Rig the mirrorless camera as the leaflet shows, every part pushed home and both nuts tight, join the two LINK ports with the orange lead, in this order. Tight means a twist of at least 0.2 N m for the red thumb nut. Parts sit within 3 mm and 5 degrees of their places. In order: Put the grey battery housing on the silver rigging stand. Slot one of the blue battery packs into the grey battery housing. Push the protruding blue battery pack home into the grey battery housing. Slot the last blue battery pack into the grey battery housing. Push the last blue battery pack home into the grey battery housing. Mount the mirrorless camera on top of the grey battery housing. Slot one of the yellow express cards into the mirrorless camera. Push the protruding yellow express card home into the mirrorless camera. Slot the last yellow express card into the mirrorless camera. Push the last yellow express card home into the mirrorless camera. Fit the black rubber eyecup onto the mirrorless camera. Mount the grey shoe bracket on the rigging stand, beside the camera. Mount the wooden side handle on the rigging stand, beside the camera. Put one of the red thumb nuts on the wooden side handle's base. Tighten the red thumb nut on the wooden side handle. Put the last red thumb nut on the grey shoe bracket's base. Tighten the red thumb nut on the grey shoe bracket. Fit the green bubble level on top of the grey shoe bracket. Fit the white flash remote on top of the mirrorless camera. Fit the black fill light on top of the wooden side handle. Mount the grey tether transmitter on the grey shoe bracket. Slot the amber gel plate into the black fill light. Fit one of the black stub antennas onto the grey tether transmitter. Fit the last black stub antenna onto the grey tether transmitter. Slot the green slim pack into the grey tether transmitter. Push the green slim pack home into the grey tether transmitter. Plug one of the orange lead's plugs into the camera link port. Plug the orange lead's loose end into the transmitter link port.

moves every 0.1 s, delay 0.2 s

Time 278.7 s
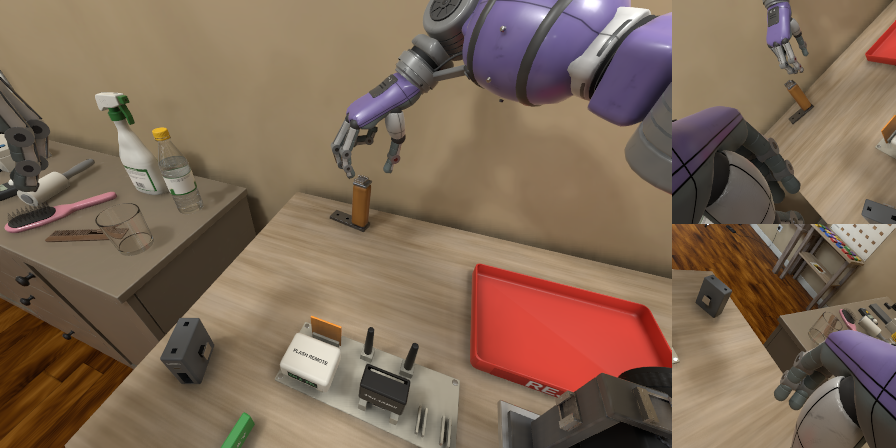C539 R514555361500600500400500495050t515515624i524579625m506580625r490540566e569513300 L432526301500600500437500422014t515468624i523439626m507438625r490460566e377519236 E500540

R499514532501528500500e492503503
R499516532500528500500e489503502
R499518527500525500500e490504504
R500522523501520500500e491507503
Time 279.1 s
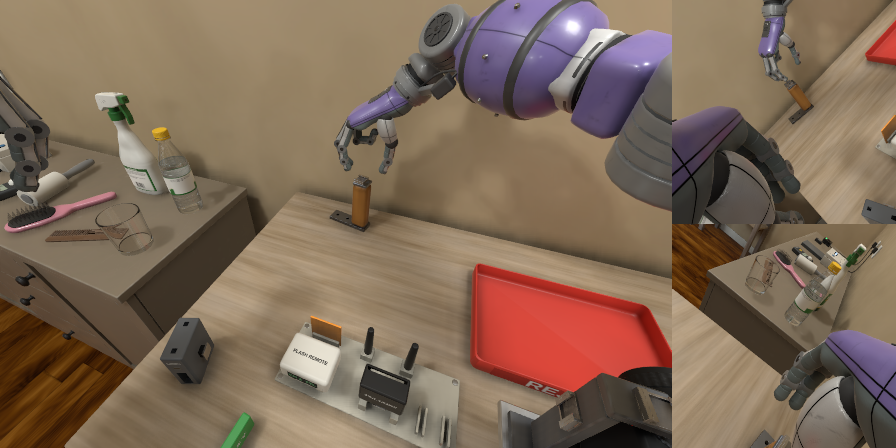C539 R514561374500600500407500536050t515515624i524579625m506580625r490540566e565515301 L432526301500600500437500422014t515468624i523439626m507438625r490460566e377519236 E500540

R500521513501512499500
R500516505
R499508501
hold
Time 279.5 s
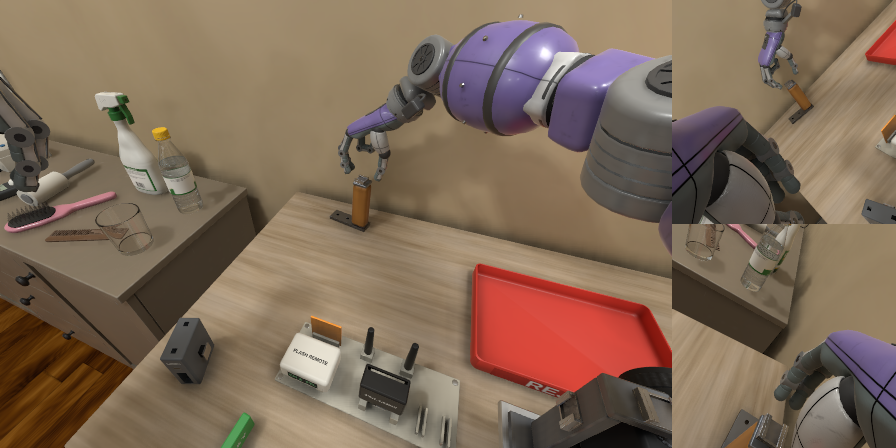C539 R514569381500600500416500554050t515515624i524579625m506580625r490540566e562518302 L432526301500600500437500422014t515468624i523439626m507438625r490460566e377519236 E500540

hold
hold
R500505500500499500500
R500509501
R500513501
